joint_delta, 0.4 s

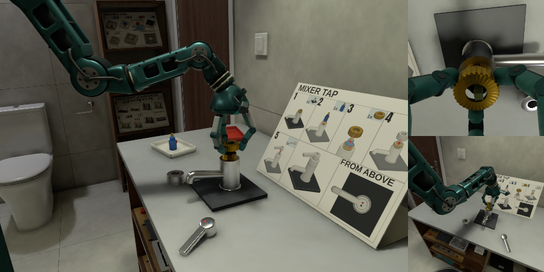R joints 40 20 85 -11 -67 -163, 436 -327 955, 0 0 -100, -55 83 0, 41, tips 0 -30 152, 26 15 152, -23 13 151. Torso joints 824. Camera -126 -830 1229, 65 70 -31, 72 -69 -4

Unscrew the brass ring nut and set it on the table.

R460496572479424524485t500513495i481489491m516491493
